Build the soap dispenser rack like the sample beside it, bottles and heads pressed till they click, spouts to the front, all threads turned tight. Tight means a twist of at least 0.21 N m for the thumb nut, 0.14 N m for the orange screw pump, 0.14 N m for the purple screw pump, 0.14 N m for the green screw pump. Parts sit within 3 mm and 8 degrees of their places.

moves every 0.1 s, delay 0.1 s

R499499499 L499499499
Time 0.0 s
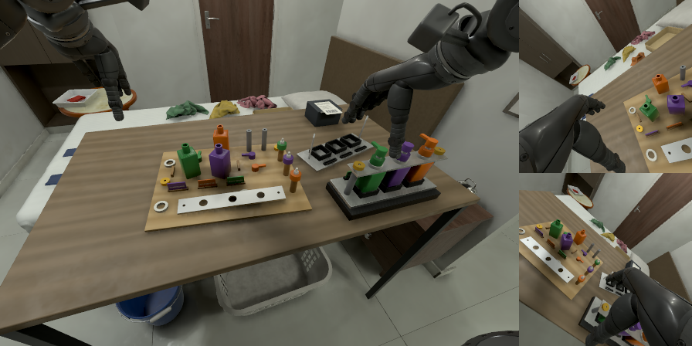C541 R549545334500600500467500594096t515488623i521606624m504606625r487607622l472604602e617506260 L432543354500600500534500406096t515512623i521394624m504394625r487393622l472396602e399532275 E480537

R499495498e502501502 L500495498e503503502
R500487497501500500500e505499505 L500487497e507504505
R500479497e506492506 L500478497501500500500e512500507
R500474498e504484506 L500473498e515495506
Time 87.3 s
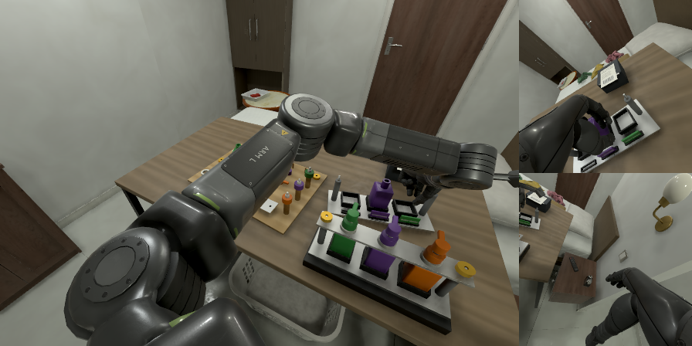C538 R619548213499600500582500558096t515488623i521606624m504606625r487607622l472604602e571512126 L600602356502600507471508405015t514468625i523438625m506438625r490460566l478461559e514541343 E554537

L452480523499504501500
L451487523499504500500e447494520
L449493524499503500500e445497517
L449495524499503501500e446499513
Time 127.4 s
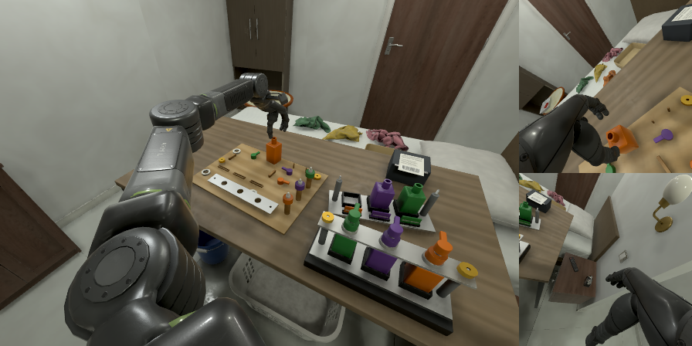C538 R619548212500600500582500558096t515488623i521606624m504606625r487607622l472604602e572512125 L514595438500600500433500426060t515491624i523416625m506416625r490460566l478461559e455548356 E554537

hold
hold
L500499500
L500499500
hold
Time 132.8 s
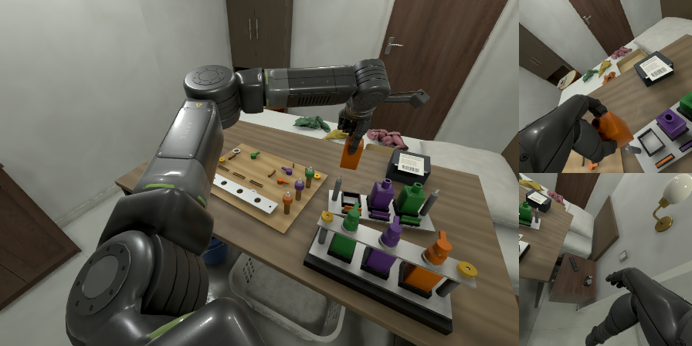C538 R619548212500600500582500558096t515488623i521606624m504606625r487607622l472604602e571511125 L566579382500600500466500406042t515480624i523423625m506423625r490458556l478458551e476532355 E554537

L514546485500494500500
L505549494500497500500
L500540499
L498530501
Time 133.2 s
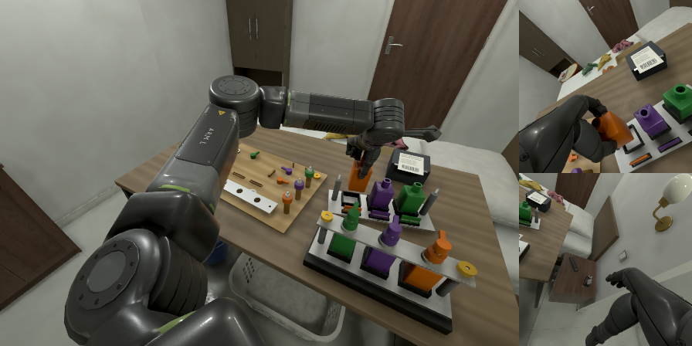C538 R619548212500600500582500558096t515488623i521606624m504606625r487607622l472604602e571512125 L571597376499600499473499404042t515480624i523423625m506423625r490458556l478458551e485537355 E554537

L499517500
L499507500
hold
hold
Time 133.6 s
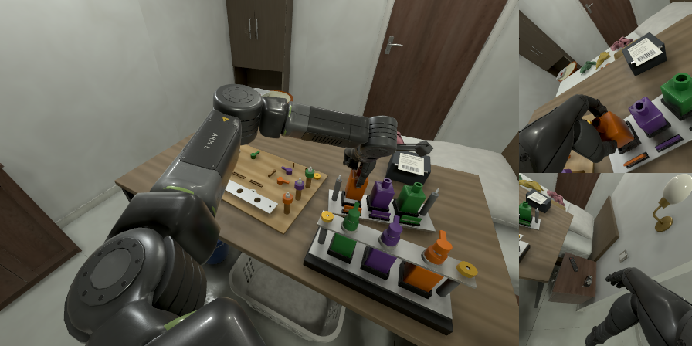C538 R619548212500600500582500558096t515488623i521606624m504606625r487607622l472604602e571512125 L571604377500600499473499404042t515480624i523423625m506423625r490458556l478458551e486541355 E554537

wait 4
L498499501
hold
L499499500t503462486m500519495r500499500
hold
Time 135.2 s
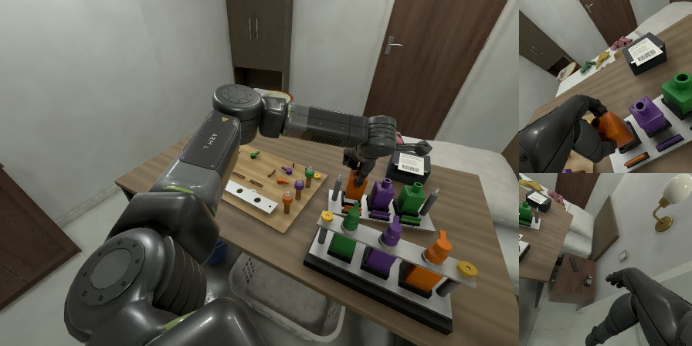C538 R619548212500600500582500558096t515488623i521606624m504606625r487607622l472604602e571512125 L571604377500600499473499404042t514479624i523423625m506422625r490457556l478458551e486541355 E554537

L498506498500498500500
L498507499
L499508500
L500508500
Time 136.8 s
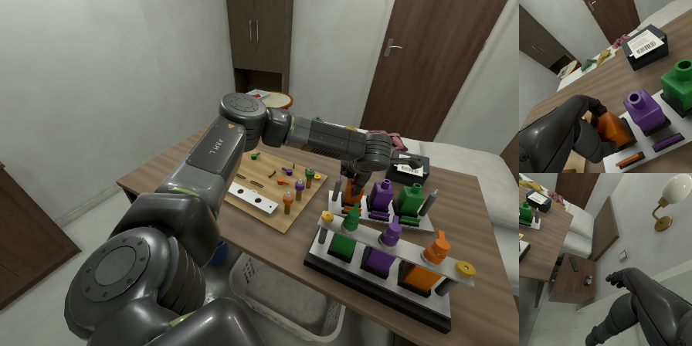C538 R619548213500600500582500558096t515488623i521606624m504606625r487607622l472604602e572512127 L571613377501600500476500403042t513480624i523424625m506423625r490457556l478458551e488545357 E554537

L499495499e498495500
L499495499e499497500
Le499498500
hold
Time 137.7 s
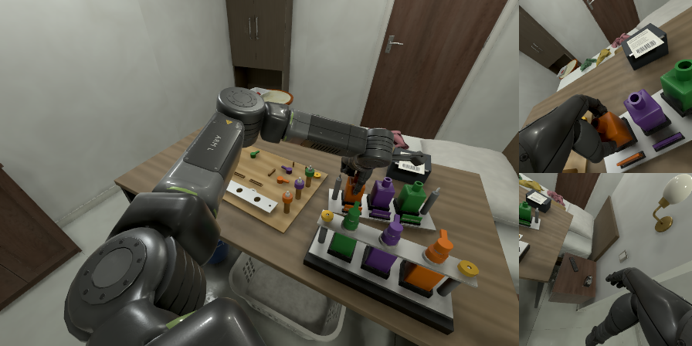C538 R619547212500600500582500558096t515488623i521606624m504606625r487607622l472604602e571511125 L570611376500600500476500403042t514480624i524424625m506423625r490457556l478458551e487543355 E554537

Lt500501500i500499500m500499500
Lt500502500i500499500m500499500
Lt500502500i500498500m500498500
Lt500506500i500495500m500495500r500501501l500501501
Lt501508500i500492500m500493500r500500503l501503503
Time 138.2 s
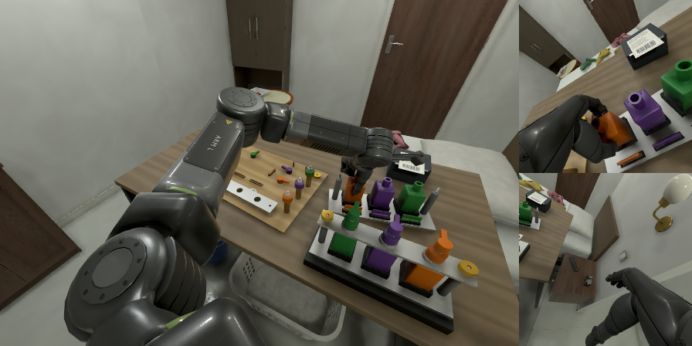C538 R619547212500600500582500558096t515488623i521606624m504606625r487607622l472604602e571511125 L570611376500600499476499403048t514483624i524420625m506420625r490457556l478458551e487543355 E554537

Lt501506500i500495500m500496500r500501504l501503504
Lt501502500i500499500m500501500r500503504l501501505
Li500503500r500502505l500500503
Lr500500504l500500502
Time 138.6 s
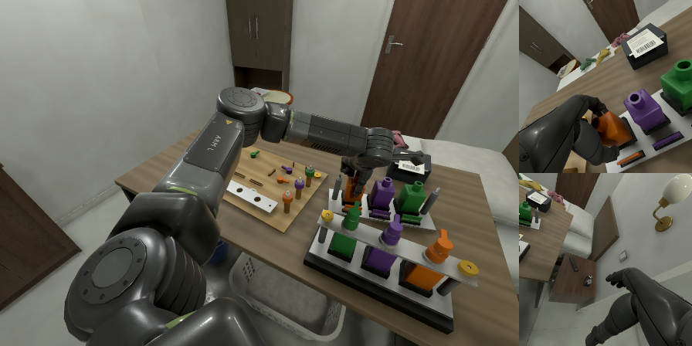C538 R619547212500600500582500558096t515488623i521606624m504606625r487607622l472604602e571511125 L570611376500600499476499403061t515490624i524414625m506415625r490459560l479461555e487543355 E554537

Lr500500504l500500502
hold
Ll500500502
hold
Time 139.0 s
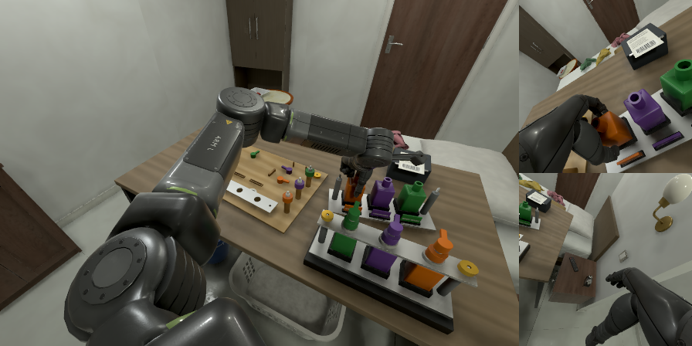C538 R619547212500600500582500558096t515488623i521606624m504606625r487607622l472604602e571511125 L570611376499600499476499403058t515490624i524417625m506417625r490460565l478461558e487543355 E554537

L499495500
L500487500
L500475500
L499463500e496482498
L491458501500501500500t500501500i500499500m500499500
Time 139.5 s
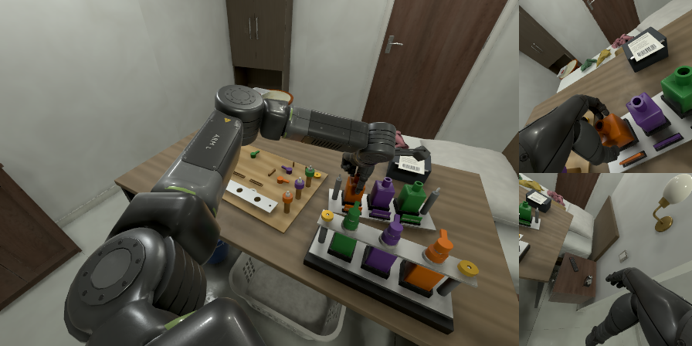C538 R619547212500600500582500558096t515488623i521606624m504606625r487607622l472604602e571511125 L570606376500600499476499403058t515490624i524417625m506417625r490460566l478461559e486541355 E554537

L477461504500504500500
L462476506500506500500
L452488508500506500500
L447500508500506500500
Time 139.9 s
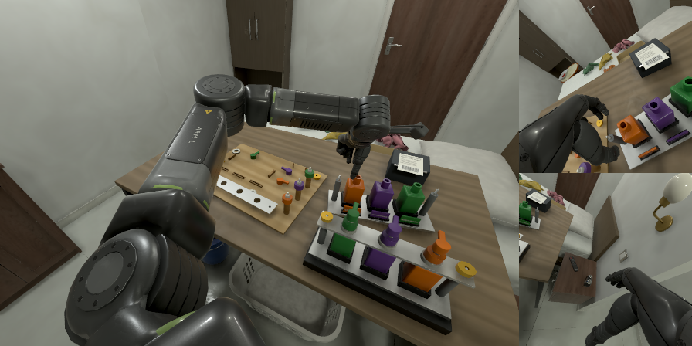C538 R619548213499600500582501558096t515488623i521606624m504606625r487607622l472604602e571512126 L562592378500600500471500404059t515490624i524416625m506416625r490460566l478461559e476536356 E554537

L447507509500506500500
L448511508500506500500
L448513508500506501500
L449515508500506501500
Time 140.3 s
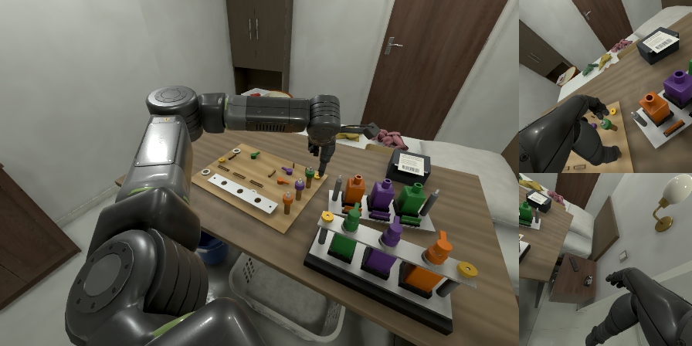C538 R619548212500600500582500558096t515488623i521606624m504606625r487607622l472604602e572512125 L541594381500600500463500407059t515490624i524416625m506416625r490460566l478461559e453542356 E554537

L449516508500506500500
L450517507500506500500
L450518508500506500500
L451519508500506500500
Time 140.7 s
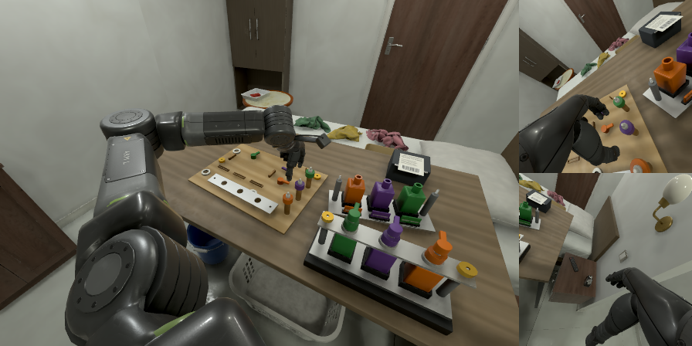C538 R619548212500600500582500558096t515488623i521606624m504606625r487607622l472604602e572512125 L520601384500600500455500411059t515490624i524416625m506416625r490460566l478461559e431550349 E554537

L452519508500506500500
L452520507500506500500e464520468
L452521508500506500500
L454521508499505500500
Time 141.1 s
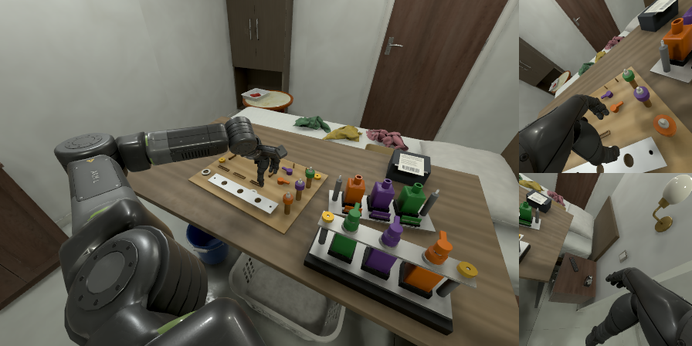C538 R619548212500600500582500558096t515488623i521606624m504606625r487607622l472604602e572512125 L500609388500600501447500415059t515490624i524416625m506416625r490460566l478461559e414557337 E554537

L457521507500505501500
L466518506500505500500
L476515504500504500500
L486509502
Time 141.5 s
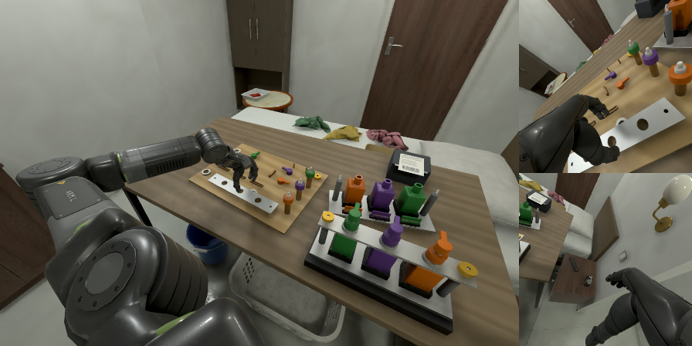C538 R619548213500600500582500558096t515488623i521606624m504606625r487607622l472604602e572512125 L482618391500600500441500419059t515490624i524416625m506416625r490460566l478461559e404562326 E554537

hold
L500500501
hold
hold
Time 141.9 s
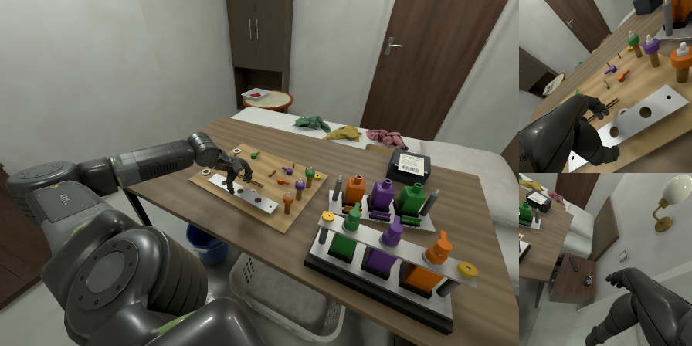C538 R619548213500600500582500558096t515488623i521606624m504606625r487607622l472604602e572512126 L478620391500600500440500420059t515490624i524416625m506416625r490460566l478461559e403562324 E554537

hold
hold
hold
L503500500
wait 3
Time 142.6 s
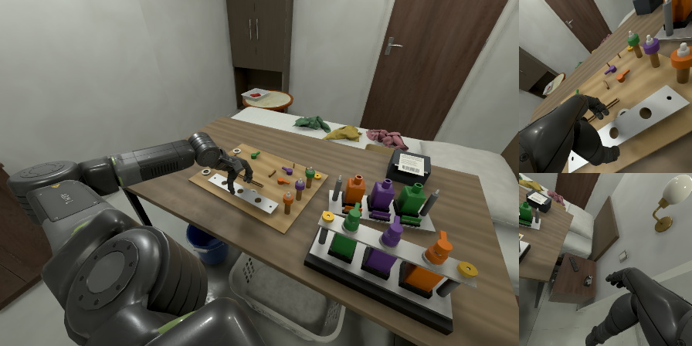C538 R619548213500600500582500558096t515488623i521606624m504606625r487607622l472604602e572512126 L479620391500600500440500420059t515490624i524416625m506416625r490460566l478461559e403562324 E554537

L501503499500502500500e500503499
L500508499500503500500e500503499
L500512500e501501501
L500513500e502501502
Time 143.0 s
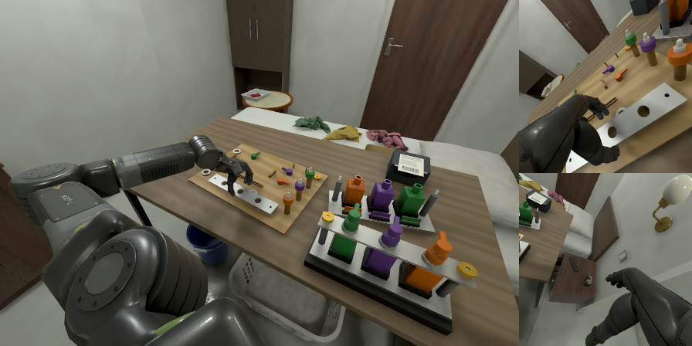C538 R619548213500600500582500558096t515488623i521606624m504606625r487607622l472604602e572512126 L479623391500600500438500422059t515490624i524416625m506416625r490460566l478461559e403563324 E554537

L501510500
L502505501
hold
hold
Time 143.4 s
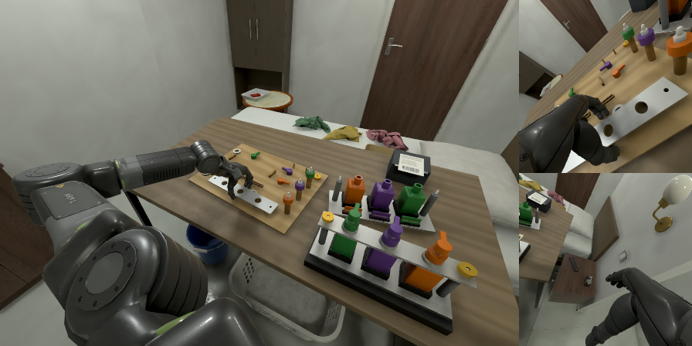C538 R619548213500600500582500558096t515488623i521606624m504606625r487607622l472604602e572512125 L479627391500600500438500422059t515490624i524416625m506416625r490460566l478461559e403563325 E554537

hold
Lt500494500i500506500m500505500
hold
Li500505500m500505500
Lt500496500i500505500m500505500
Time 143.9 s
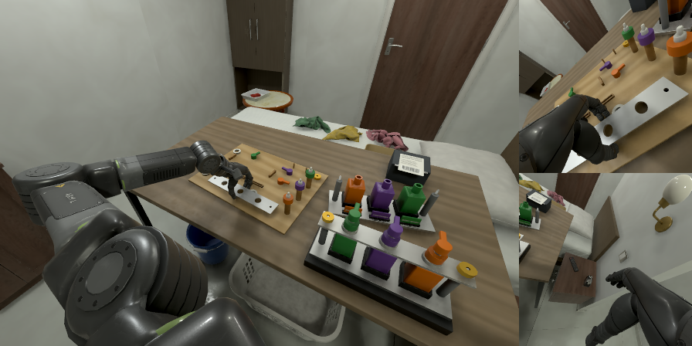C538 R619548213500600500582500558096t515488623i521606624m504606625r487607622l472604602e572512125 L479627391500600500438500422050t515486624i524421625m506420625r490460566l478461559e404563325 E554537

Lt500496500i500505500m500505500
Lt500501500m500505500
Lt500497500i500501500m500502499
Lt501488499i499504500m500504499r500500499l501500499
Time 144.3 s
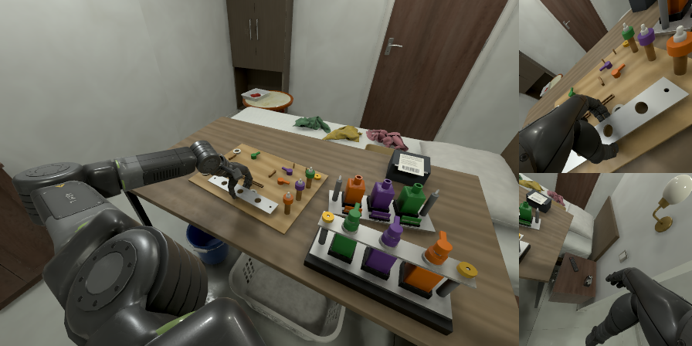C538 R619548213500600500582500558096t515488623i521606624m504606625r487607622l472604602e572512126 L479627391500600500438500422046t515486624i524425625m506425626r490460566l478461559e404563325 E554537

Lt502479497i499507499m500507498r500500497l501500497
Lt502477495i499510498m500509497
Lt501477495i499512498m500512497r500500497l501500497
Lr500500497
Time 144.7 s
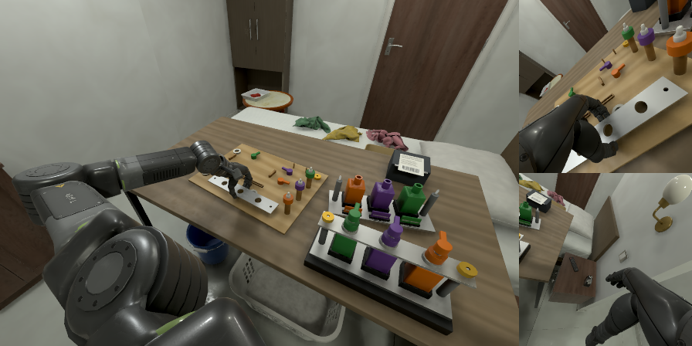C538 R619548213500600500582500558096t515488623i521606624m504606625r487607622l472604602e572512126 L479627391500600500438500422043t515482624i524425625m507425625r490460563l479461556e404563325 E554537

Lm499512497l500500498
Lr500500497l500500498
hold
L501499500r500499497l500499498
L501495500
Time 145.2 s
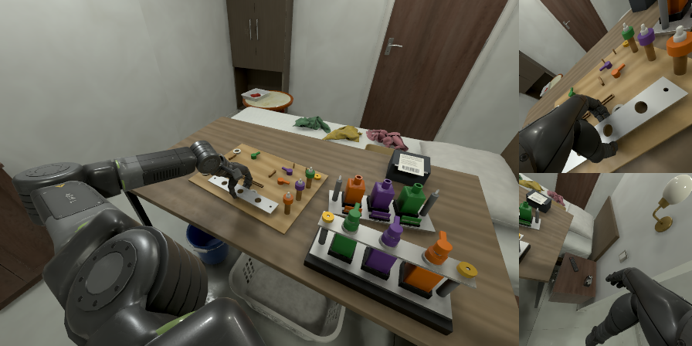C538 R619548213500600500582500558096t515488623i521606624m504606625r487607622l472604602e572512126 L479627391500600500438500422043t515483624i524425625m506425625r491460559l479461553e404563325 E554537

L501489500
L501479500t502478495r499499499l500499499
L501472499
L502464499e499501498
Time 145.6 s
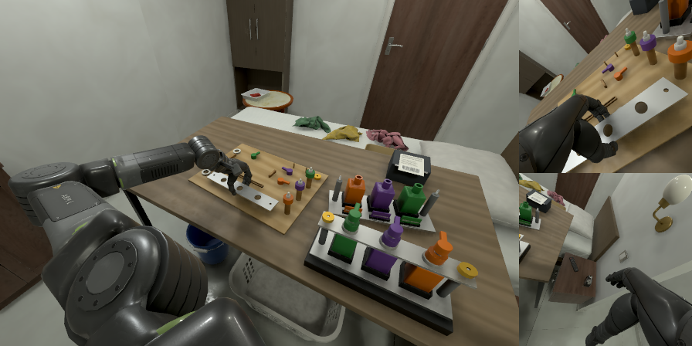C538 R619548213500600500582500558096t515488623i521606624m504606625r487607622l472604602e572512125 L479623391500600500438500422043t515483624i524425625m506425625r490459557l479459552e403563324 E554537

L504459500r500499499l500499499e501501501
L516455498500498501500e507498510
L529455495500496501500e515494520
L543461493499495501500
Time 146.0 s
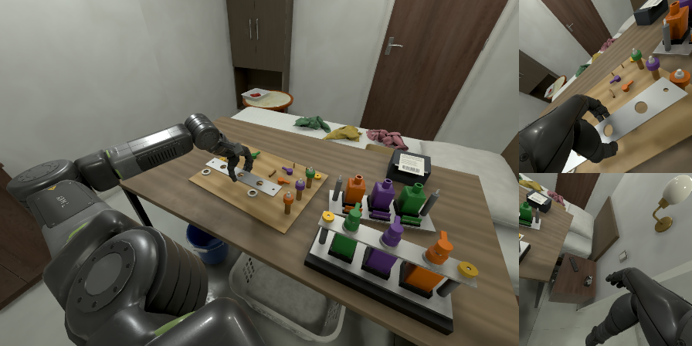C538 R619547213500600500582500558096t515488623i521606624m504606625r487607622l472604602e572512125 L482605390500600500439500421043t515483624i524425625m506425625r490458556l478458551e404562325 E554537

L551469492499495501500
L556476491500495501500
L557480490500495501500
L558483490500495501500
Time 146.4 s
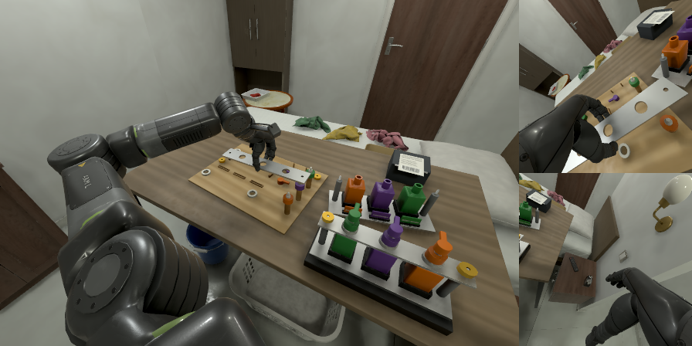C538 R619548213500600500582500558096t515488623i521606624m504606625r487607622l472604602e572512125 L502594387499600499445499416043t515483624i524425625m506425625r490458556l478458551e414556337 E554537

L558486490500494501500
L558488490500494501500
L558489490500495501500
L559491490500495501500e558479519
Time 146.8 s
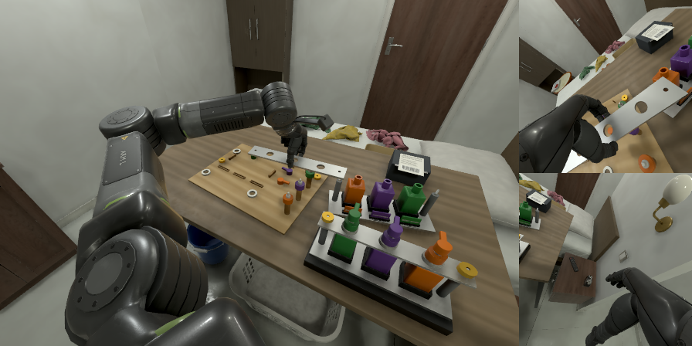C538 R619548212500600500582500558096t515488623i521606624m504606625r487607622l472604602e572512125 L526588383497600499452498412043t515483624i524425625m506425625r490458556l478458551e434548350 E554537

L558493489500495500500e558480514
L558494489500495500500e559481509
L558495489499495500500
L559497490500494501500
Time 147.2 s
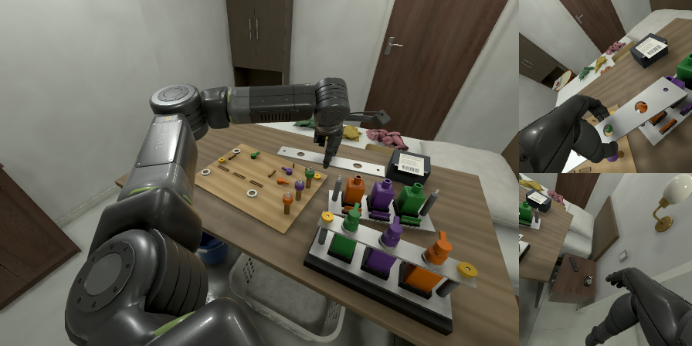C538 R619548212500600500582500558096t515488623i521606624m504606625r487607622l472604602e572511125 L549586378496600498459497409043t515483624i524425625m506425625r490458556l478458551e458540356 E554537

L558500490500494500500
L558505489500495500500
L556508490500495500500
L552514490500495500500e558503484
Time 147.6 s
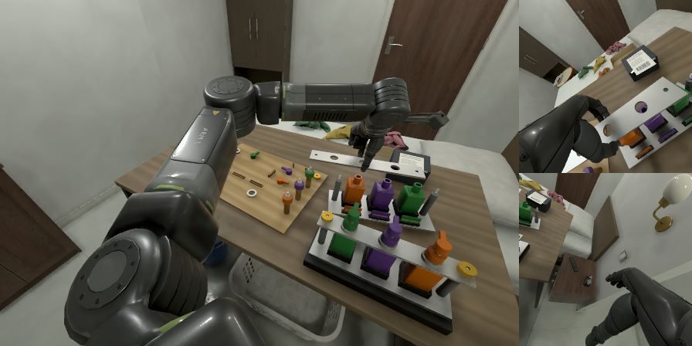C538 R619548212500600500582500558096t515488623i521606624m504606625r487607622l472604602e571512125 L573588374495600497466495406043t515483624i524425625m506425625r490458556l478458551e484537355 E554537

L545518491500496500500e551505482
L530520494500497500500
L514518498500497500500
L503512501t500478495m500511497r500499500
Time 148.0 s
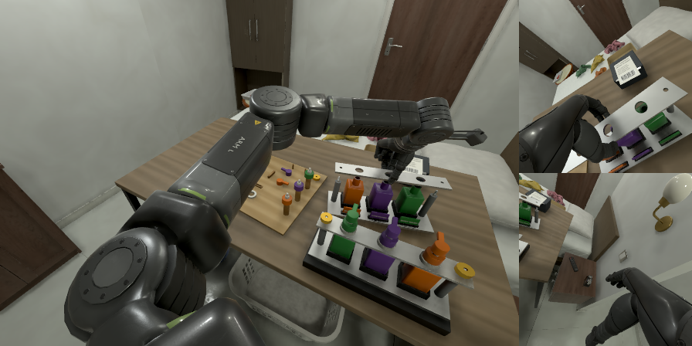C538 R619549213499600500582500558096t515488623i521606624m504606625r487607622l472604602e571512125 L589595371495600496471495404043t515483624i524425625m506425625r490458556l478458551e504540349 E554537

hold
hold
hold
hold
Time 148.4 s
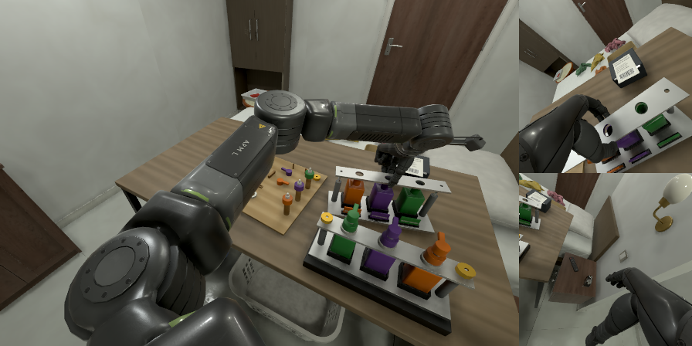C538 R619549213499600500582500558096t515488623i521606624m504606625r487607622l472604602e571512125 L590599371495600496473495404043t514482624i524425625m506425626r490457556l478458551e506542348 E554537

hold
hold
L497498500
L496497500
hold
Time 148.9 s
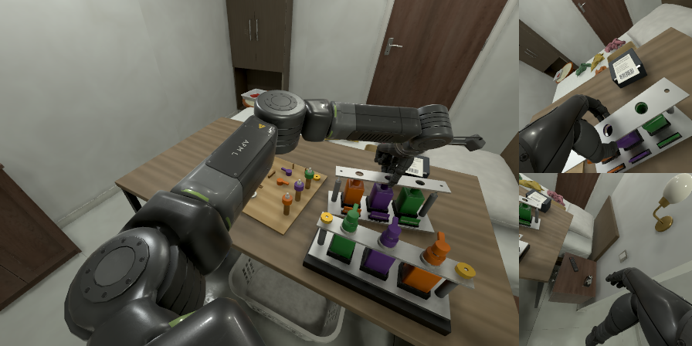C538 R619549213499600500582500558096t515488623i521606624m504606625r487607622l472604602e571512125 L590599371495600496472495404043t514482624i524425625m506425626r490457556l478458551e506542348 E554537

hold
Lt503478495
hold
hold
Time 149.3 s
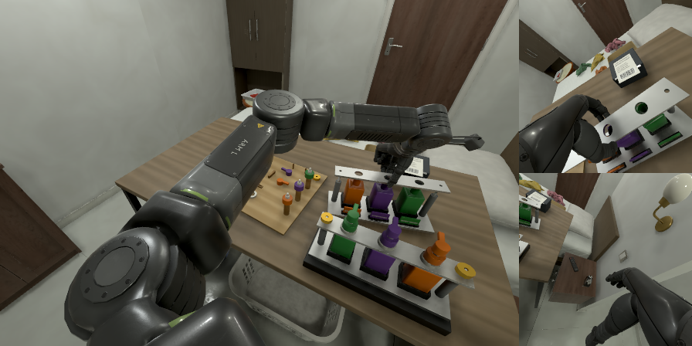C538 R619549213499600500582500558096t515488623i521606624m504606625r487607622l472604602e571512125 L590598371495600496472495404043t514482624i524425625m506425626r490457556l478458551e506542348 E554537

hold
hold
hold
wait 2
L499502500
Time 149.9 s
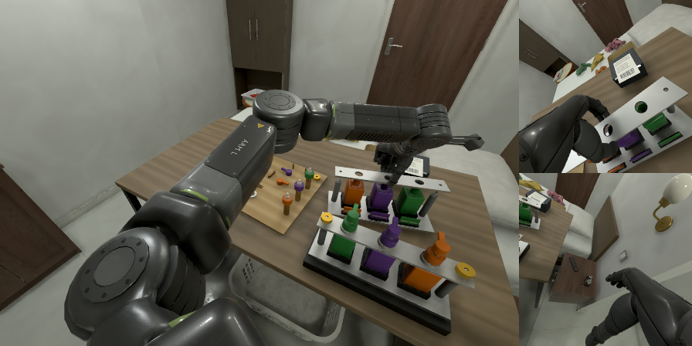C538 R619549213499600500582500558096t515488623i521606624m504606625r487607622l472604602e571512125 L590599371495600496473495404043t515482624i524425625m506425625r490457556l478458551e506542348 E554537

L500505500501501499500
L500506500
L499505500
L499505500
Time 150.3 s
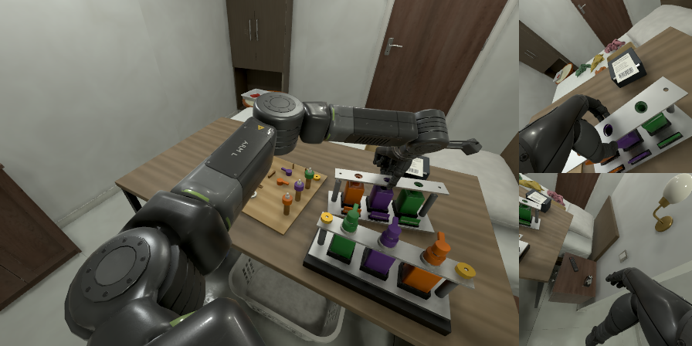C538 R619549213499600500582500558096t515488623i521606624m504606625r487607622l472604602e571512125 L590601371495600497472496404043t515482624i524425625m506425625r490457556l478458551e506543348 E554537

L499506500
hold
hold
hold
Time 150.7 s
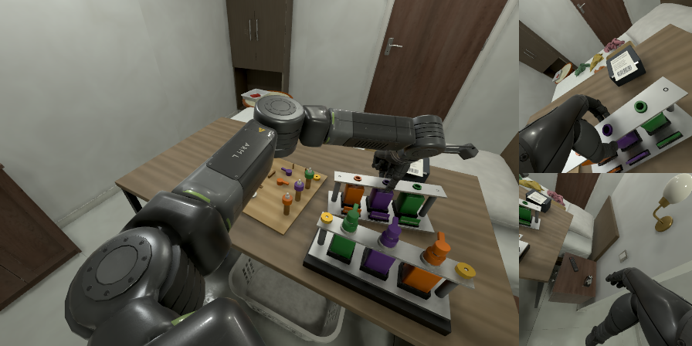C538 R619549213499600500582500558096t515488623i521606624m504606625r487607622l472604602e571512125 L590604371495600497472496404043t515482624i524425625m506425625r490457556l478458551e506545348 E554537

L498503500
L498507500
L498509500
L499505500
hold
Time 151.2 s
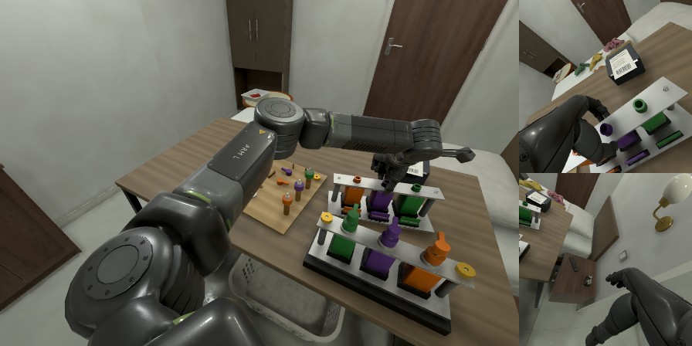C538 R619549213499600500582500558096t515488623i521606624m504606625r487607622l472604602e571512125 L590606371495600497472496404043t515482624i524425625m506425625r490457556l478458551e506546349 E554537

L499499499
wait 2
L499500499t500484497i499509498m500509498
Lt500494499i500503499m500503499
Lt500501500i500499500m500499500
Lt500501500i500499500m500499500
